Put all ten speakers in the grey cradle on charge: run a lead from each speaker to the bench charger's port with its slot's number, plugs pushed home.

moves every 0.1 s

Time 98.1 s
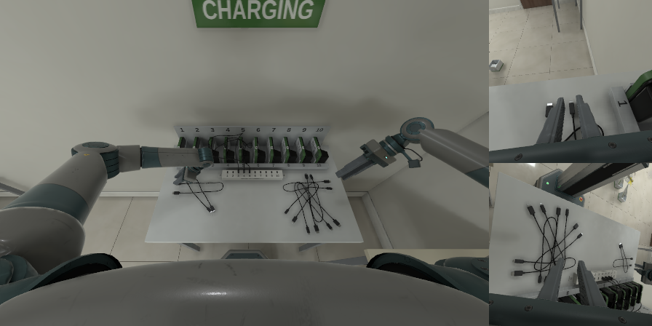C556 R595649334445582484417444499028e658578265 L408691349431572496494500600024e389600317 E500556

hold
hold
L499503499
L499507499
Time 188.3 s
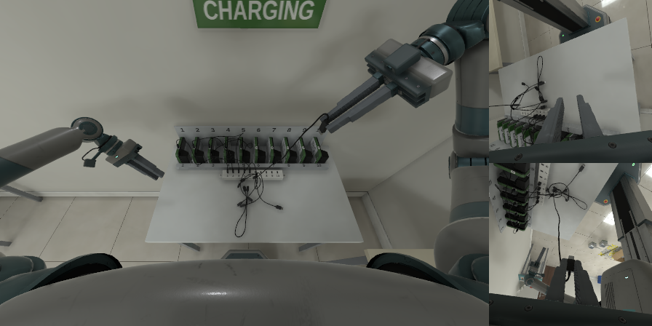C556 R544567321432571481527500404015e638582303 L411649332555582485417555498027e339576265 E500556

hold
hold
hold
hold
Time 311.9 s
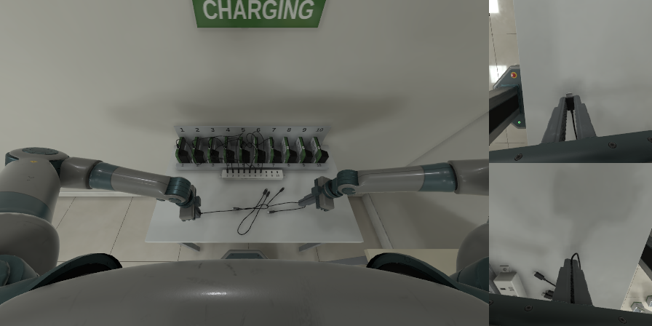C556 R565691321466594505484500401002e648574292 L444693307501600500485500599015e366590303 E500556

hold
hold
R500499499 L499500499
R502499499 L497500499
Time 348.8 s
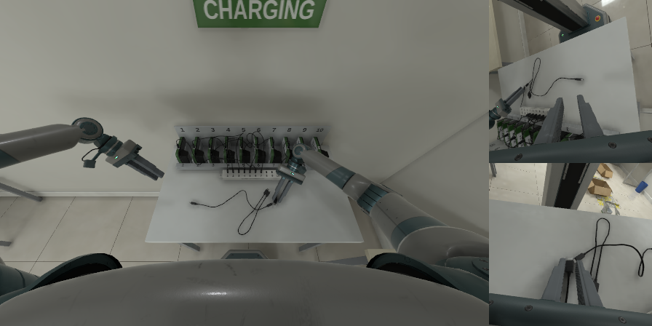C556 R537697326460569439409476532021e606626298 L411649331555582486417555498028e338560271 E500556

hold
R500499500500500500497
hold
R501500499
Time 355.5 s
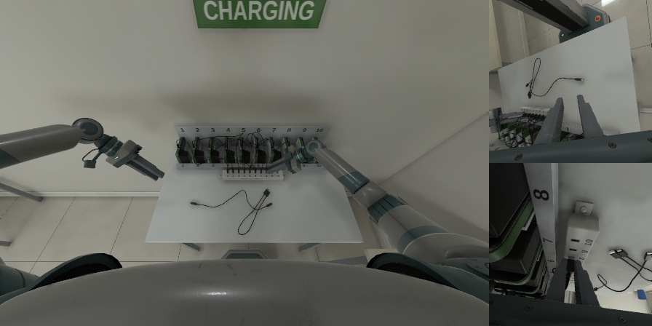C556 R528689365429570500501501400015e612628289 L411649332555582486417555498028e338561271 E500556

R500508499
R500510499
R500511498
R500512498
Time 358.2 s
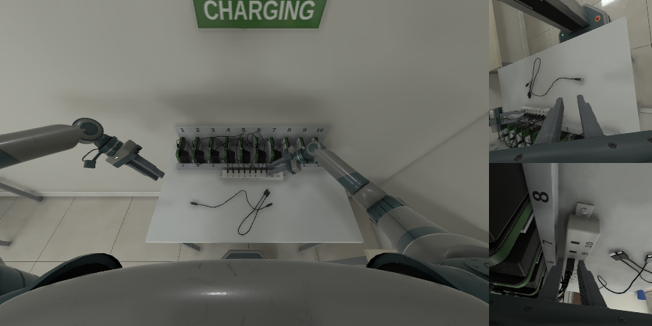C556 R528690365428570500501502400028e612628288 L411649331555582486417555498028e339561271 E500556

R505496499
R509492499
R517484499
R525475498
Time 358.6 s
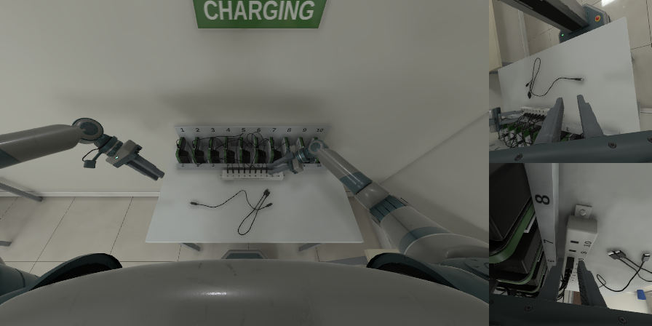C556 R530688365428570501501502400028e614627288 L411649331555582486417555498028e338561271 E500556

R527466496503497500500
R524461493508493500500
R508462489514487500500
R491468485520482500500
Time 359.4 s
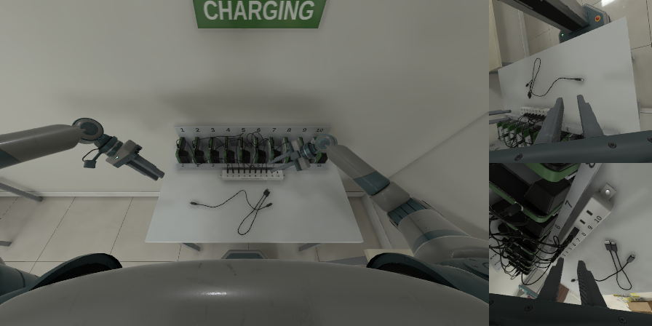C556 R526669357429570503535539415028e622623284 L411649332555582486417555498028e338561271 E500556

R447497478530474498500
R447498479529474498500
R447499479529473498500
R447500479529473498500
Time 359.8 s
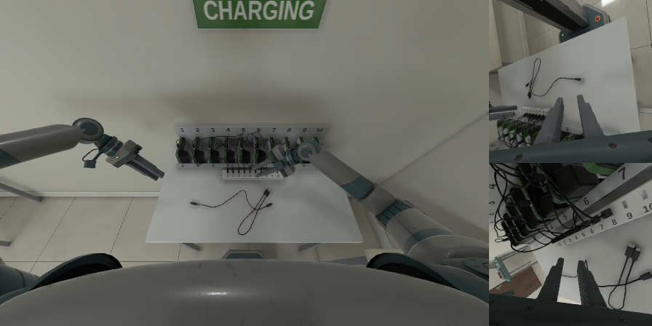C556 R510669350429571505556560444028e616627286 L411649332555582486417555498028e338561271 E500556

R448501479529473497500
R448502479530474497500
R448503479530474497500
R448504479529474497500
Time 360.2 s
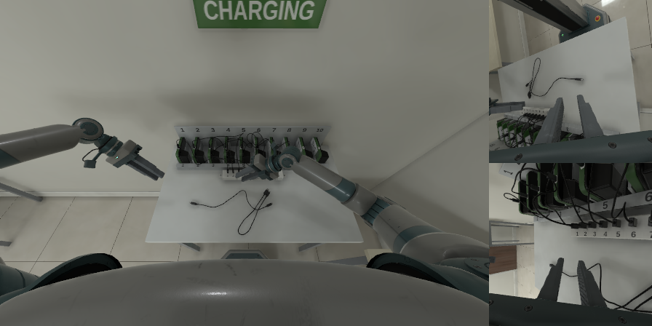C556 R489670342430571508570571494028e607631289 L411649332555582486417555498028e339561271 E500556

R448505480529474496500
R448506480529474496500
R448507480529473495500e463507515
R448507480529473495500
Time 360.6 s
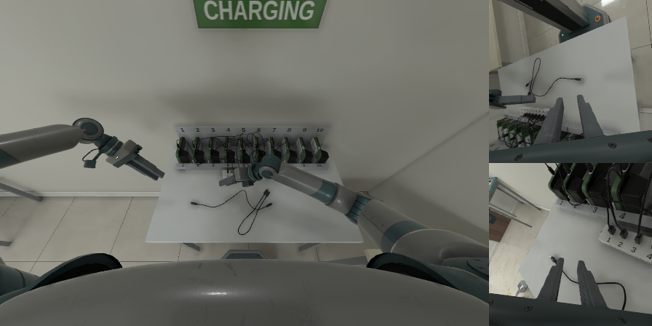C556 R471673336430571510568561541028e595634294 L411649332555582486417555498028e339561271 E500556

R448508480529474495500
R449510480529474495500
R450513481529474495500
R451515481528473494500e459493523
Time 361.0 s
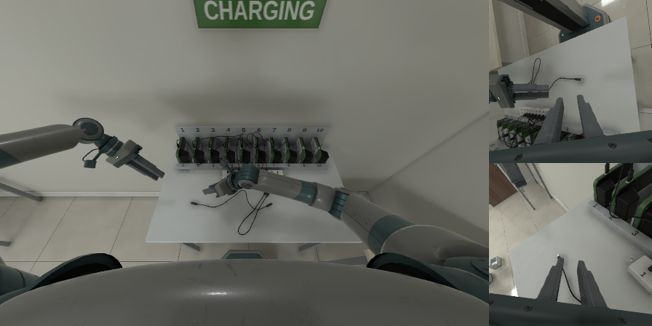C556 R453676329431571513551536578028e582635300 L411649332555582486417555498028e339561271 E500556

R454520482527474494500e461483532
R459523484526476494500e462474539
R470526488521480495500e467473535
R479525491516485496500e473478527
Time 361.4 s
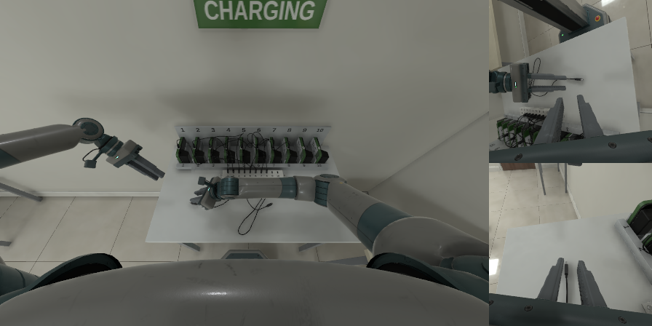C556 R438684323431571515527506596028e569628310 L412650332555582486417555498028e339561271 E500556

R489520495510490498500e482485517
R496514497e489490511
R500507498e494494506
hold
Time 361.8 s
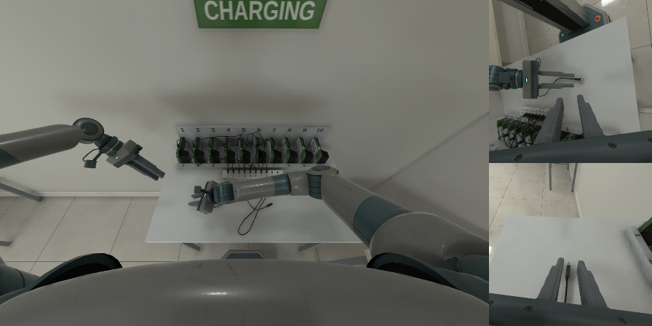C556 R435691322431571516519496598028e564624315 L412649331555582486417555498028e339561271 E500556

hold
R501499499500500500500
hold
R501499499
R501501499500500500496
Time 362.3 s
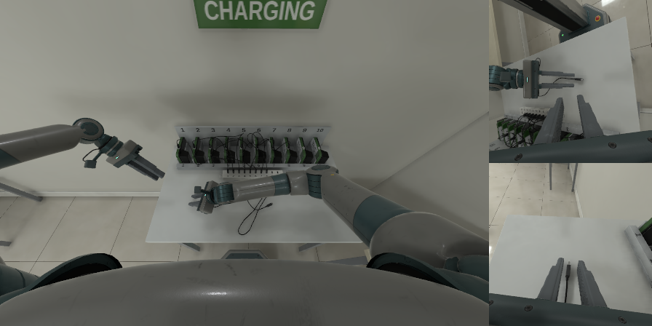C556 R435691322431571515518496598027e564624315 L412650331555582486417555498028e339561271 E500556

R501505499e496497503
R500510499500500500497e494498502
R500515499
R501518499500501499500
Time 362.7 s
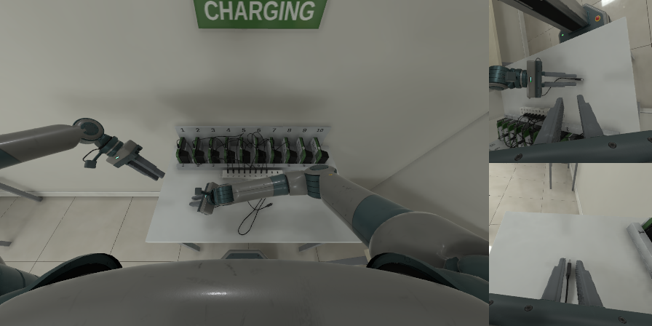C556 R434695322432571515519497598021e563624315 L412650331555582486417555498028e339561271 E500556

R501517498
R501514499
R501509499
hold
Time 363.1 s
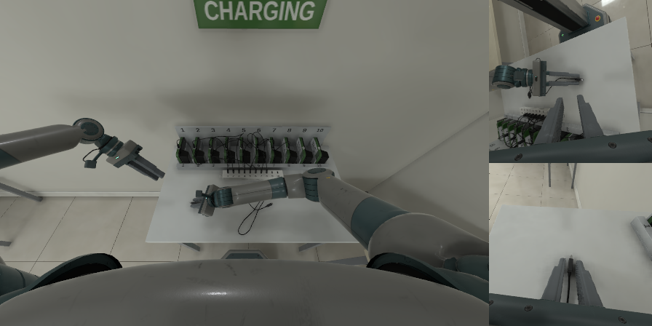C556 R434700322432572516519496598021e562626313 L412650331555582486417555498028e339561271 E500556

R501501499
R501500499500500500479
hold
hold
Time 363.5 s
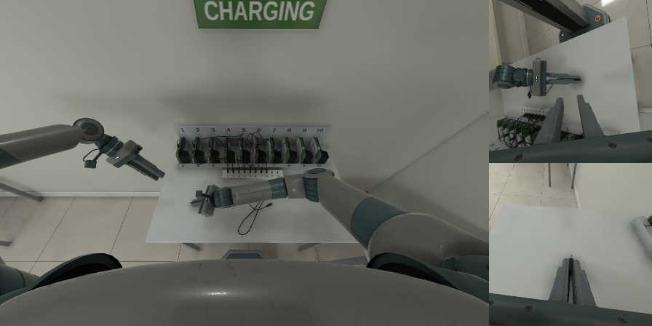C556 R434700322432572516519496598008e562626313 L411650332555582486417555498028e339561271 E500556

hold
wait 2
R501496499
R501491499
R502483499498503500500
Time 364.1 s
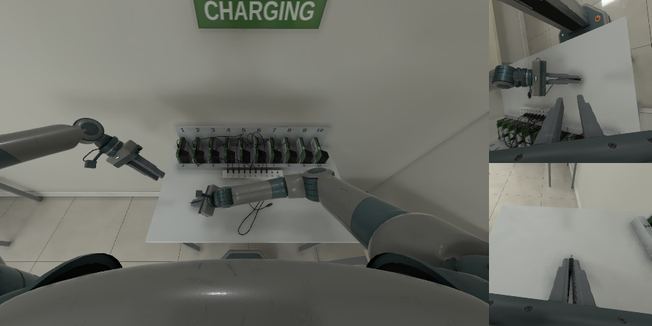C556 R434699322432572516519496598008e562626313 L412650332555582486417555498028e339561271 E500556

R505477500495507501500
R510473501491514501500
R516472501488520502500
R521473502484526503500e518517481
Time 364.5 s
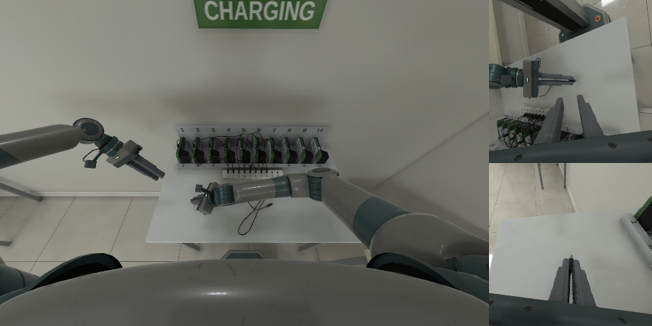C556 R436692322434573518530504595008e566626313 L412650331555582486417555498028e339561271 E500556

R527477503482530503500e520521475
R530480504482532504500
R533484505482532504500
R534486505482533505500
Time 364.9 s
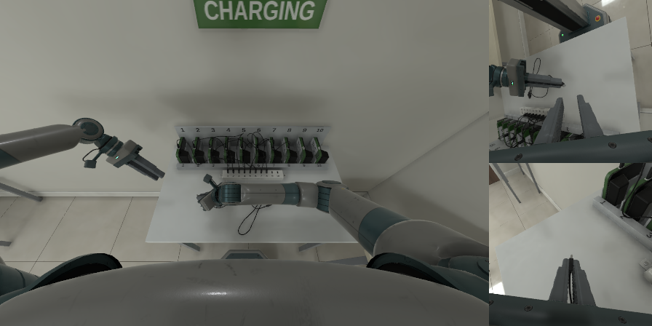C556 R447683324439575525563527573008e573633304 L411649332555582486417555498028e339561271 E500556

R536488506483533506500
R536489506484534507500
R536490506484534507500e513520464
R536490506484534508500e510520463
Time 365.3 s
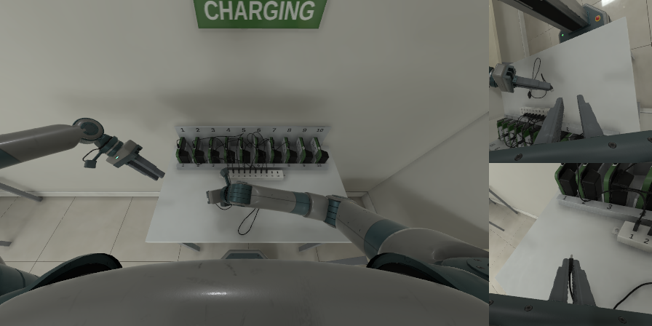C556 R459679327445577532583544535008e579640293 L411650332555582486417555498028e339561271 E500556

R536491507485534508500
R536492507486534509500
R536493507487534509500
R536494508487534510500
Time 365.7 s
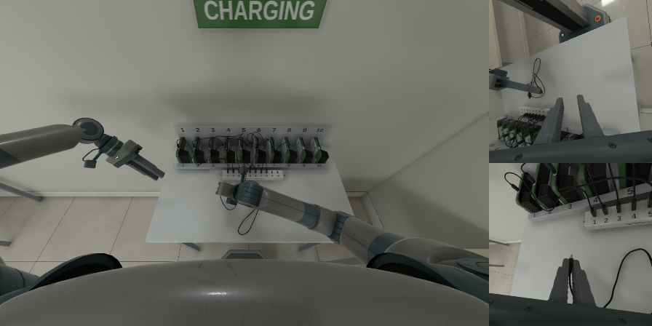C556 R469677329451578538584554497008e583646280 L411649332555582486417555498028e339561271 E500556

R537494508488534511500
R537494509488534511500
R536495508489535511500e496513462
R536495509490535512500e493512462
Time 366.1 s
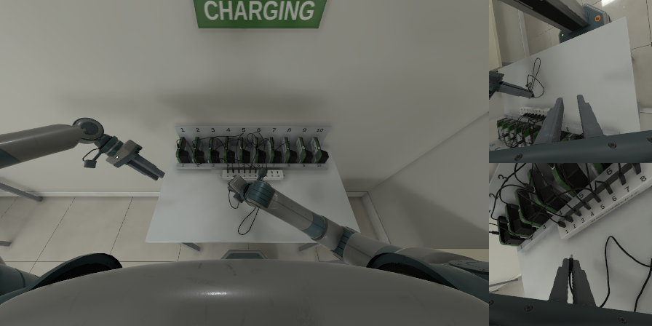C556 R483675333458579545563561452008e584650268 L411649332555582486417555498028e339561271 E500556

R536496509491535513500e491511462
R536496510491534513500e491510465
R536496510492534514500
R536497511492534514500
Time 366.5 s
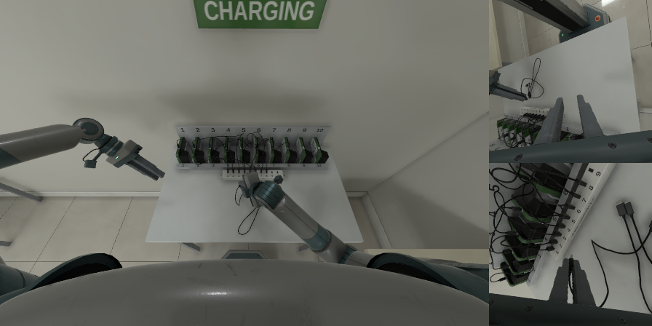C556 R496674337466579552527561425008e582654255 L411650332555582486417555498028e339561271 E500556

R536498511493534515500
R535498512494534515500
R535499512495534516500
R535499513496534516500
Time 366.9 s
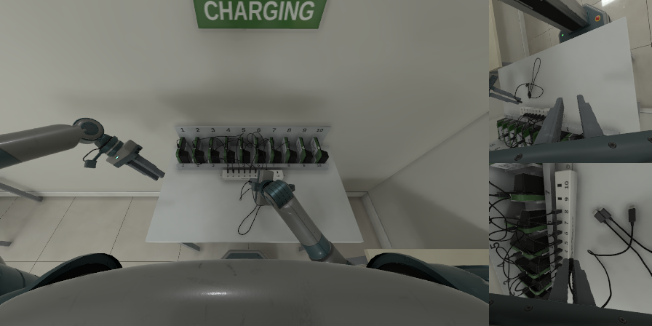C556 R508673341474578557484555418008e577656245 L411650332555582486417555498028e339561271 E500556

R534500514496534517500
R534501516497534517500e467504477
R534502517497534518500
R533503518498534518500
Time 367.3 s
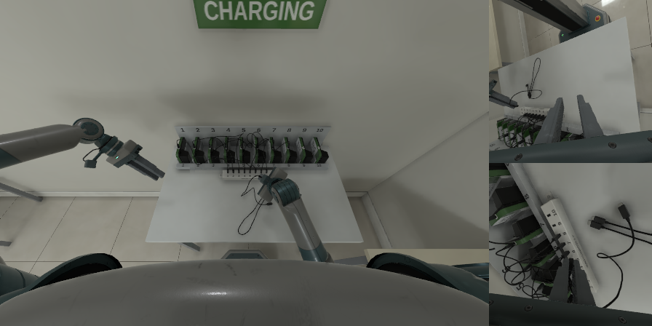C556 R519674347482576562442543431008e567657236 L411650332555582486417555498028e339561272 E500556

R531503519499533519500
R529505521500533519500
R527506523501532519500
R523509525501532519500
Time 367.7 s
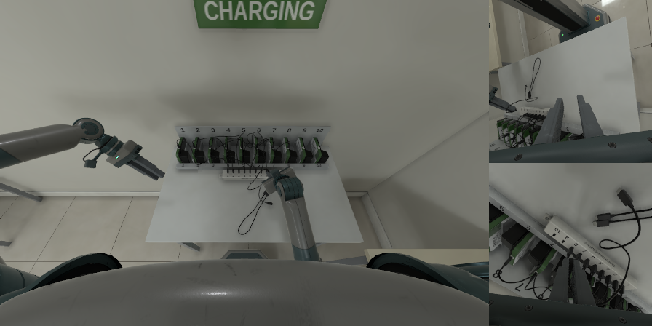C556 R528675354489574566414527456008e555657233 L411650332555582486417555498028e339561272 E500556

R519511526502531519500
R514514523502526517500e467497507
R509517519502521513500e483498507
R506519513502514509500e494499505
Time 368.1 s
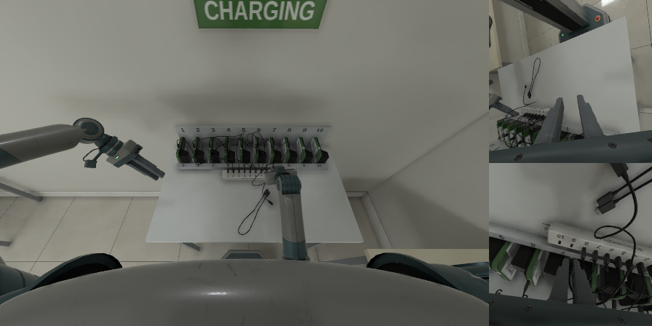C556 R535680363497572570400505491008e543656235 L412650332555582486417555498028e339561272 E500556

R504519508502508505500e497500502
R502515503e498500500
R501511500e499500500
Re500500501
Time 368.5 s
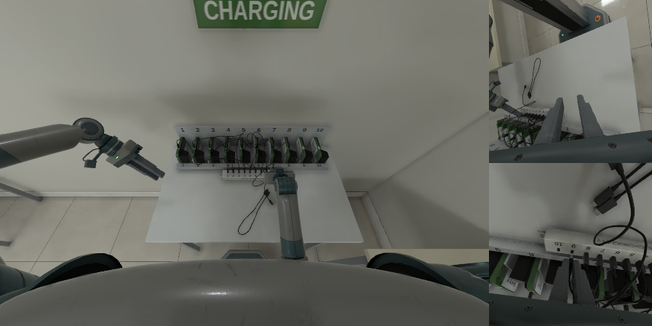C556 R535686365499570571400500498008e543656234 L411649332555582486417555498028e339561271 E500556

hold
hold
hold
hold
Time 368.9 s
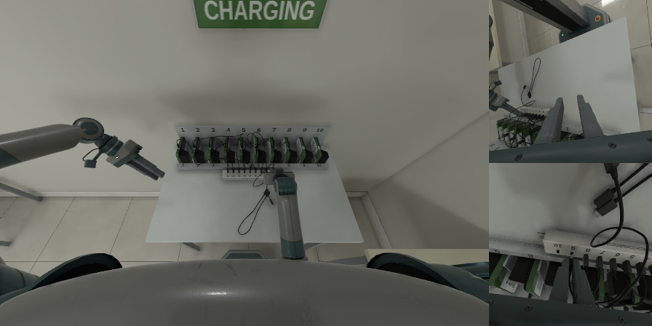C556 R535687365499570571400500498008e543656234 L411649332555582486417555498028e339561271 E500556

hold
R501500499
R501501499500501501500
R501503499
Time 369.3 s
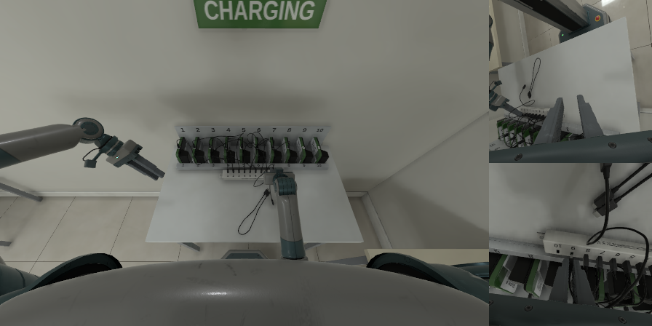C556 R535687365499570571400500498008e543656234 L411649332555582486417555498028e339561271 E500556

R501504500
R501505500
R501506499
R501506499
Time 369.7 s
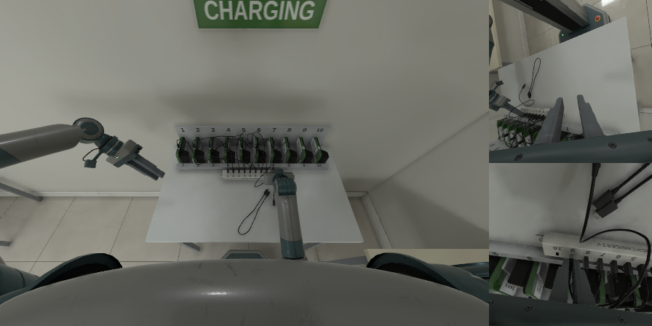C556 R535689366499570571400500499008e543656234 L411649332555582486417555498028e339561272 E500556

R501507498499500500500
R501509498
R501511498
R501511498
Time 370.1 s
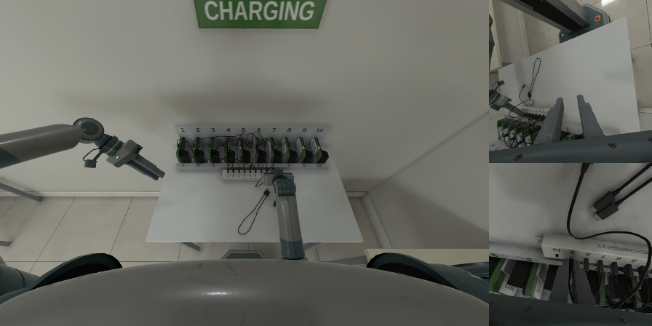C556 R535690366499570572400500499008e543656234 L412649332555582486417555499028e339561272 E500556

R501511498
hold
hold
hold
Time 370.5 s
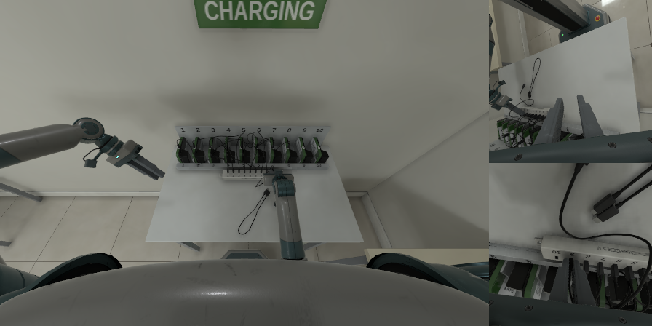C556 R535691366499570572400500499008e543656234 L412649332555582486417555498028e339561272 E500556

hold
hold
hold
hold
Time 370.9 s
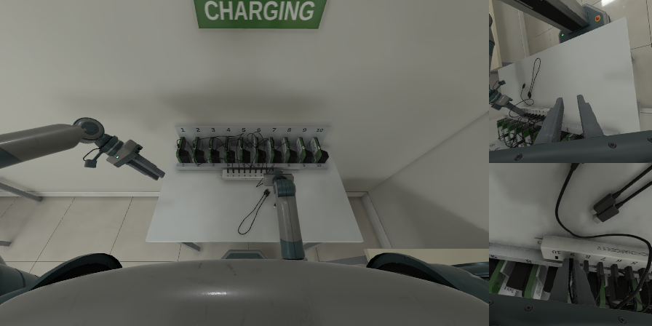C556 R535691366499570572400500499008e543656234 L412649332555582486417555498028e339561272 E500556

hold
hold
hold
hold
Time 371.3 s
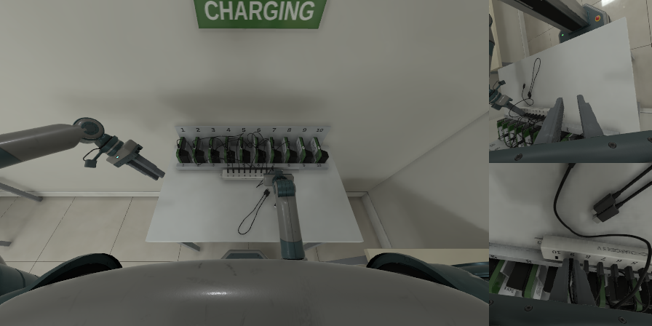C556 R535691366499570572400500499008e543656234 L412649332555582486417555498028e339561272 E500556

hold
hold
hold
hold
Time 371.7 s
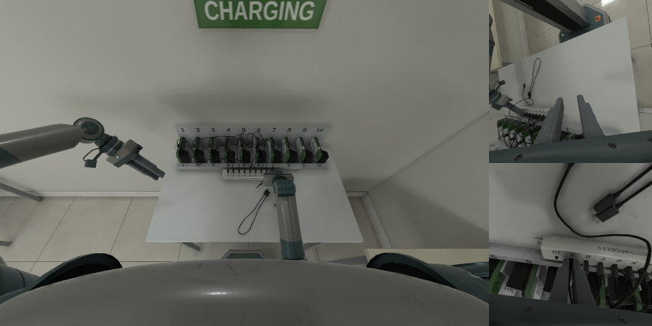C556 R535691366499570572400500499008e543656234 L412649332555582486417555499028e339561272 E500556

R501503499499500500500
R501500499500500500513
hold
hold
R500498499
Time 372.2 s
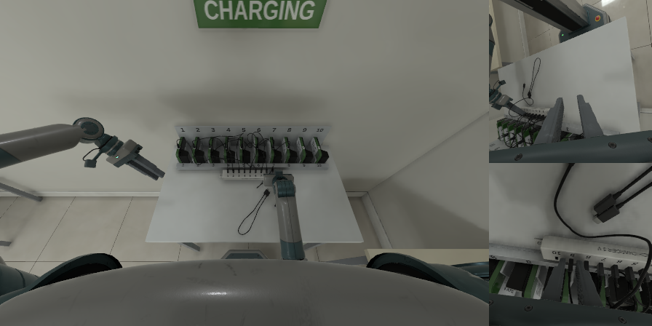C556 R535691366499569572400500499021e543656233 L411649332555582486417555498028e339561271 E500556

R500497498
R500495496
R501492492
R501484483
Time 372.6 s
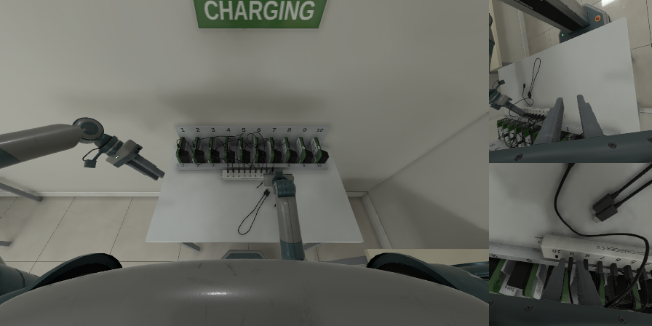C556 R535689365499570572400500499021e543656232 L411649332555582486417555498028e339561271 E500556

R501475473e507499482
R501465464499501501500e513499478
R501461458497501502500e510499479
R501462458492503504500e497498491
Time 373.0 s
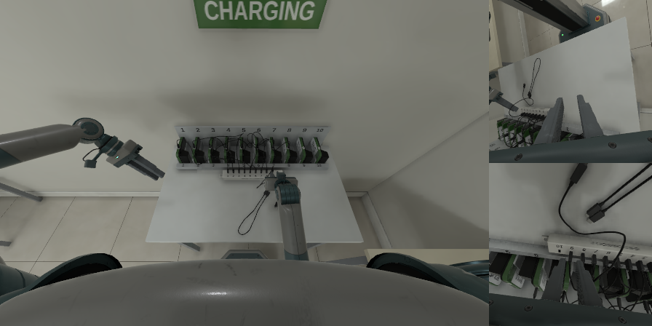C556 R535679354499570571400499500021e546656225 L411649332555582486417555498028e339561272 E500556

R501468461485504506500e493500510
R501478467477506509500e497503537
R501486473473508511500e503504555
R502493482478506508500e519504550
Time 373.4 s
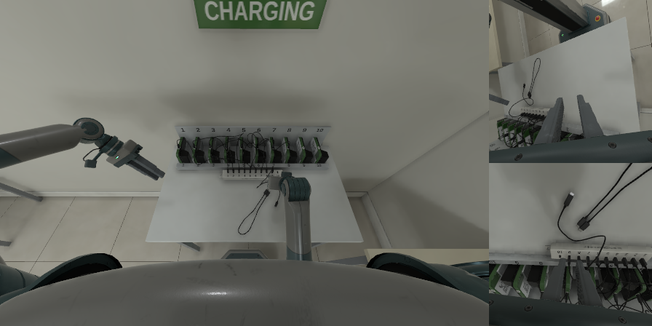C556 R536671342496584554401491508021e545656233 L411650332555582486417555498028e339561272 E500556

Re535503536
R502498495495501502500e548503523
Re553501519
Re554498519
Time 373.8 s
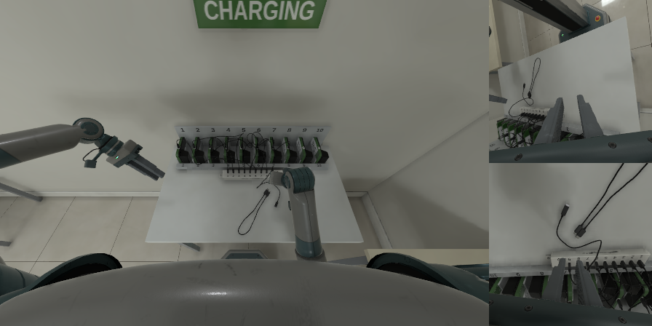C556 R536670339495589545401488512021e559657242 L412649332555582486417555498028e339561271 E500556

Re553495521
Re552493522
Re550491523
R501500499e549488524
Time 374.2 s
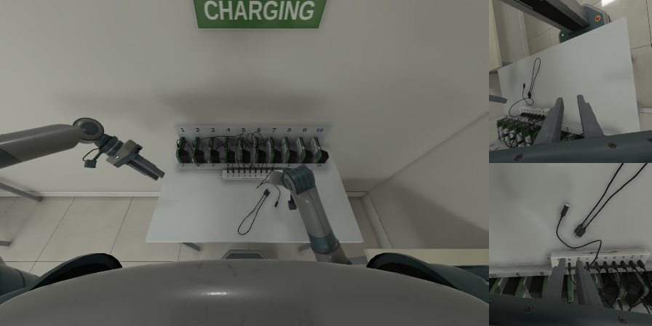C556 R535670340495589545401488512021e577656249 L411649332555582486417555498028e339561271 E500556

Re547485526
Re545483527
Re543481528
Re541479529
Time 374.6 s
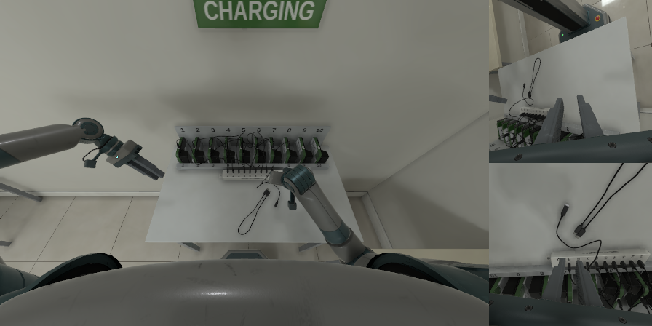C556 R535670340495589545401488512021e592650258 L411649332555582486417555498028e339561271 E500556

Re539477530
Re536476531
Re534474531
Re531473531
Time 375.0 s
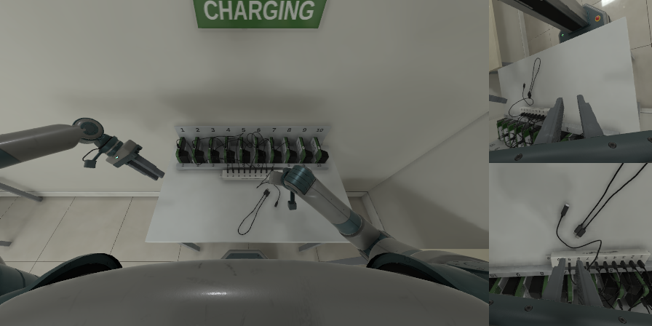C556 R535670340495589545401488512021e605642268 L411649332555582486417555498028e339561271 E500556

Re529471531
Re526470532
Re524469532
Re521469531
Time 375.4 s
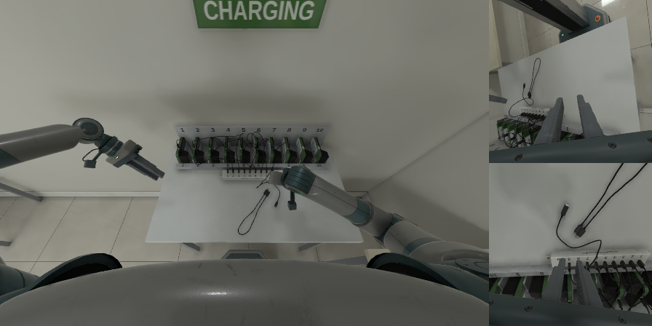C556 R535670340495589545401488512021e615632278 L411649332555582486417555498028e339561271 E500556

Re518469531
Re516468531
Re514467531
Re512467530
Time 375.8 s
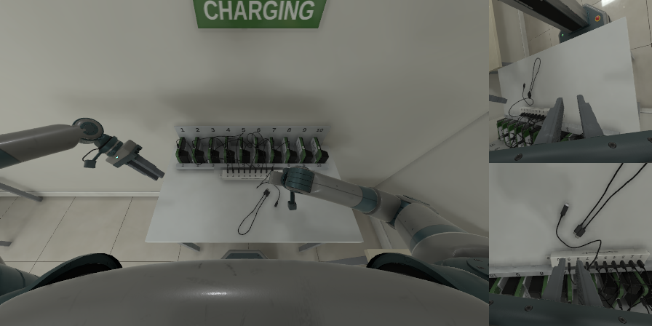C556 R535670339495589545401488512021e620622289 L411649332555582486417555498028e339561271 E500556

R501500497497500501503e509468528
R502501491487504504500e507473523
R503501483475508507500e505478518
R503501477467511508500
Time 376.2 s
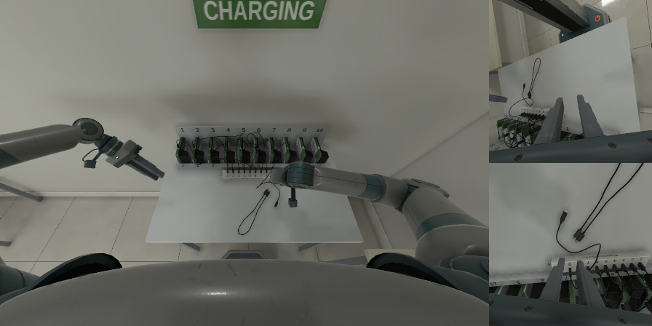C556 R535670338494592538402487515024e623612297 L411649332555582486417555498028e339561271 E500556

R502501475464513508500
R502502475463513506500
R501504475462513505500
R501508477463513503500
